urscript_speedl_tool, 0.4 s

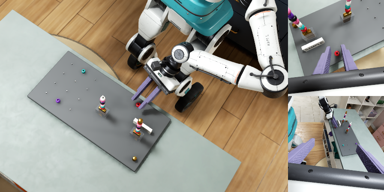R -135 957 955, 43 57 -70, -81 -10 -58, 128. L 122 1290 535, -48 80 -37, -61 0 79, 31. Camera 1344, 10 91 39, 99 -11 0

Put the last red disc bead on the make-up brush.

speedl(in_tool([0.000, 0.000, 0.000, 0.00, 0.00, 0.00]), a=5) # right
rq_move(0) # right
speedl(in_tool([-0.012, 0.002, 0.019, 0.00, 0.00, 0.00]), a=5) # left
rq_move(193) # left
